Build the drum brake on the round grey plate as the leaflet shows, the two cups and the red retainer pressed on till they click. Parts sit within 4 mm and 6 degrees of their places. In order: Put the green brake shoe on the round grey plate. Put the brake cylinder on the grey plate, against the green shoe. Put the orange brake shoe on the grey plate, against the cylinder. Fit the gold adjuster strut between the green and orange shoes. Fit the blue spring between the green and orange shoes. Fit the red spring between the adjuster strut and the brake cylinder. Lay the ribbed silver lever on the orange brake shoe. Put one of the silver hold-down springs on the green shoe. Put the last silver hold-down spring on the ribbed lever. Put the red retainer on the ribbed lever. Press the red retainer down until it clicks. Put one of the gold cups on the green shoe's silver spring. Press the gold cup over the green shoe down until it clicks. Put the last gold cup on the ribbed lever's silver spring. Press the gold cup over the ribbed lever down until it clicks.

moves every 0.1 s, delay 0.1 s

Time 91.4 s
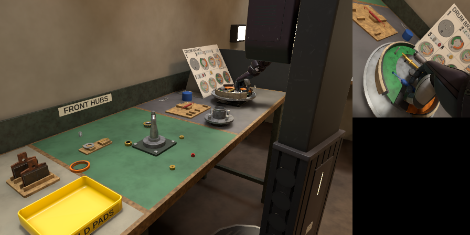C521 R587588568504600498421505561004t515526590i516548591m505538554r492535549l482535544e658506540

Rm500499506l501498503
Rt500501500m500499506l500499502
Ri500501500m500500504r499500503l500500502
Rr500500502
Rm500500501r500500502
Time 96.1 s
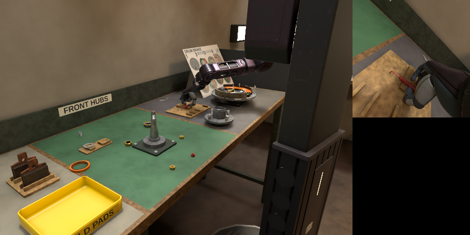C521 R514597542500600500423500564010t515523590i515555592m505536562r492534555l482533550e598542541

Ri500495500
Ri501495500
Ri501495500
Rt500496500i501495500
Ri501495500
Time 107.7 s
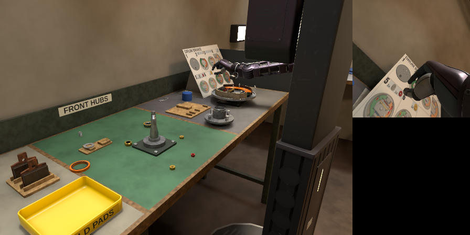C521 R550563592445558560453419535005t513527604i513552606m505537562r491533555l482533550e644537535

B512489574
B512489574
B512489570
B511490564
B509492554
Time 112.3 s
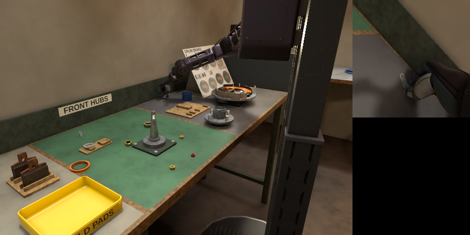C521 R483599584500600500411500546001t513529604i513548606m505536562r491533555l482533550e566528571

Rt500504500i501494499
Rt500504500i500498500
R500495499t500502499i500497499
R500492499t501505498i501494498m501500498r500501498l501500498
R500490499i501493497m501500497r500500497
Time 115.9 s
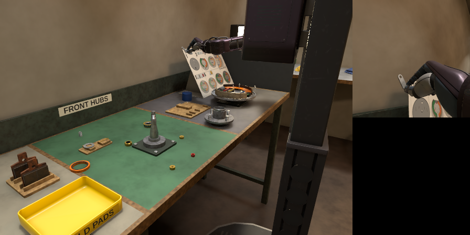C521 R519535590438558553495430571000t513532604i514544606m506537555r492534550l482534545e614515559

B480552425
B480552426
B481548430
B483543439
B486535449
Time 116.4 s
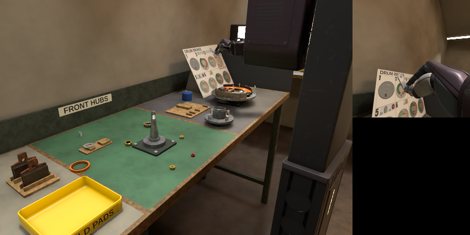C521 R554534573454558567514430570000t513532604i514544606m506537555r492534550l482534545e637515518

B490526462
B493516476
hold
hold
hold
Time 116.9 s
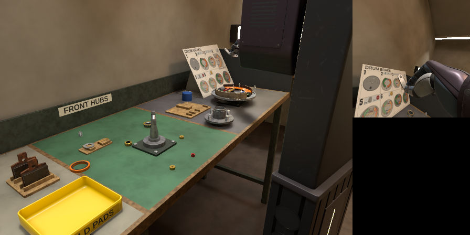C521 R568534563463558573523430568000t513532604i514544606m506537555r492534550l482534545e644515499

hold
hold
hold
Rt502506499r500501499
hold
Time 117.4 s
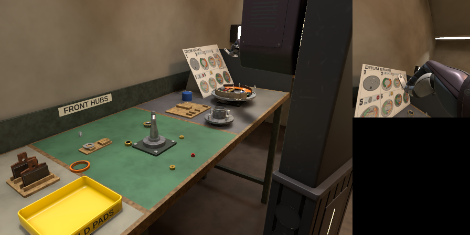C521 R568535563463558572523430568000t513532604i514544606m506537555r492534550l482534545e643515499

hold
hold
R499500501499501499500
R499502511496504498500
R499505523491507496500
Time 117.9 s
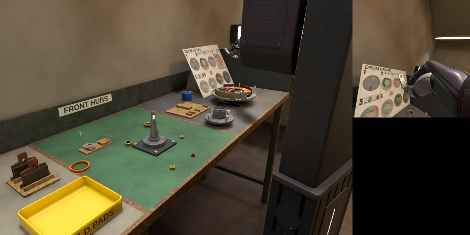C521 R568535564464559572523431568000t513531605i514544606m506537555r492535550l482534545e642516499

R499512536486510494500
R501519545483513492500
R505528548480515492500
R509536545478517493500
R515543535475519494500
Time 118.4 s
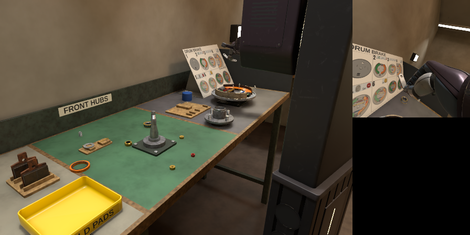C521 R570545585486581558532449580000t513531605i514544606m506537555r492535550l482534545e626525506

R519546522473519495500
R520541506474518497500e471501510
R518534493477515498500e484489511
R515527488482513499500e494476513
R513521488486511500500e497474513
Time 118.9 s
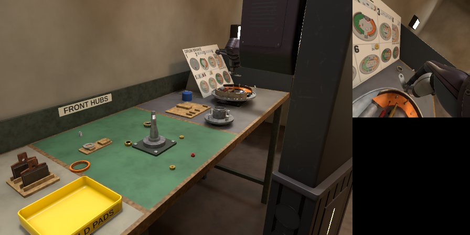C521 R579567590503598519554482582000t513531605i514544606m506537555r492535550l482534545e613522513

R509513491490508500500e497482508
R504506494494504500500e497490505
R501501497
hold
hold
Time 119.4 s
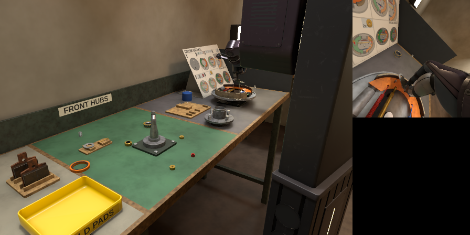C521 R583572587504600507562492578000t513531605i514544606m506537555r492535550l482534545e612517515

Rt500506498
hold
hold
R502505500497500502500
R504510502494499504500
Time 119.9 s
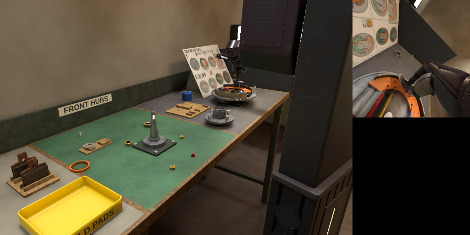C521 R583572587504600507562492578000t513531605i514544606m506537555r492535550l482534545e612517515

R504513502493499505500
R503512501495499504500
R502511500497499502500
R501511499
R500511498
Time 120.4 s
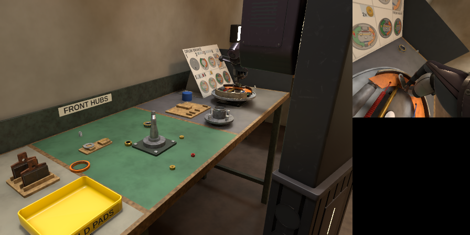C521 R584580587498600497561504580000t513531605i514544606m506537555r492535550l482534545e610519515

R500511498
hold
R500502499
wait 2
Rt500505498i501495498
Rt500502500i500498500
Rt500499500i500501500
Rt500497500i499503500
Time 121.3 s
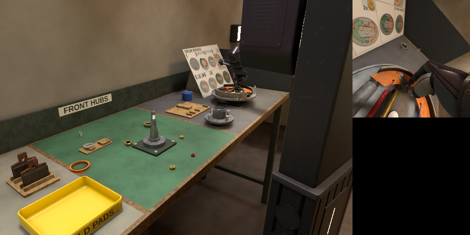C521 R584583587498600498561503580000t513531605i514544605m506537555r492535550l482534545e609520515

Rt500496500i499505500
hold
Rt500499500i499505500m500500501r500500501l500500501
Rt500501500m500500502
Rr500500502
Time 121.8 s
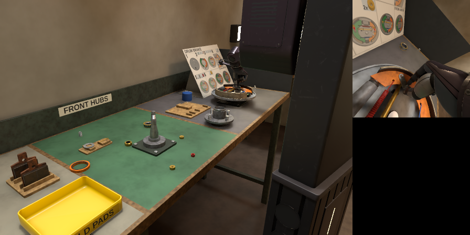C521 R584583587498600498561503580003t513527605i513549605m506537556r492535550l482534546e609520515

Rm500500502l500500501
Ri500501500r500499501
Ri500501500
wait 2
R500492499
R500485499
R499479498
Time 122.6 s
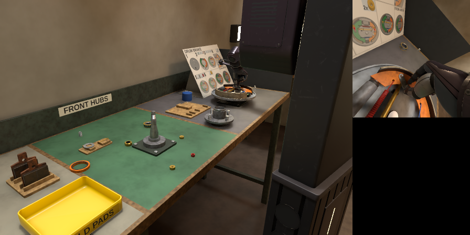C521 R584582587498600497561503580004t513528605i513551605m506537558r492534552l481534547e609520515

R500476498i500499500m500500502r500500502l501499502
R500476499
R500480499m500500503l501499502
R500488499r500500502
Rl500500501
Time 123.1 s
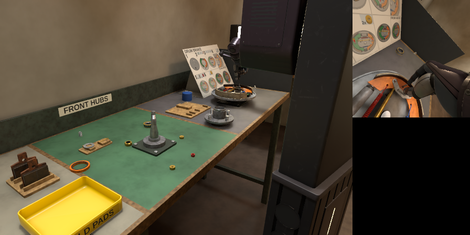C521 R584571587498600498561503579003t513528605i513550605m506537561r492534554l482533549e613516515

Rt500501499
hold
R499499498
hold
Rm500500501
Rt500499501i500502501
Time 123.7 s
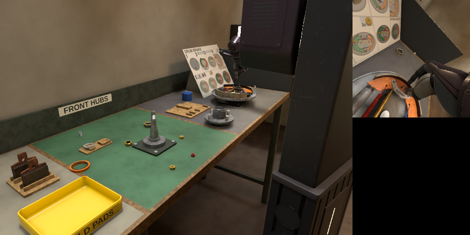C521 R584570587498600498561503580002t513529604i513550605m506537562r492534555l482533550e613516515

Rt499491502i500512502m499501510
Rt499477502i501524502m498510527
Rt500467500i505532499m499533540
Rt501470497i506527496m500550531
Ri506516497m501539515
Rt500491498i503506498m501524502
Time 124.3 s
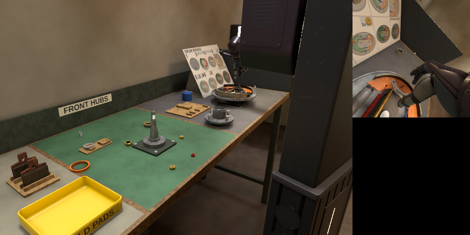C521 R584570587498600498561503580072t513495605i518585606m504575605r492534555l482533550e613516515

hold
hold
hold
hold
R494499502507498502500t500512501i500485501m501489500
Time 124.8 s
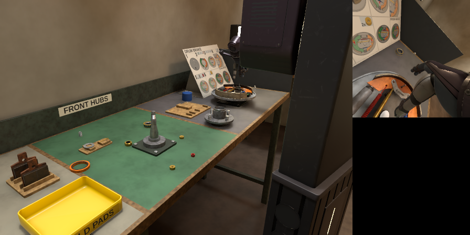C521 R584570587498600498561503580081t512489603i520589604m505589605r492534555l482533550e613516515

R488498505515496504500
R480497502522494506500t500514501i500487501m500489500
R473496495527493508500t500512500i500489500m500488500
R469496477531492510500t500513500i500488500m500488500e524508488
R471496460531492512500t500513500i500489500m500488500
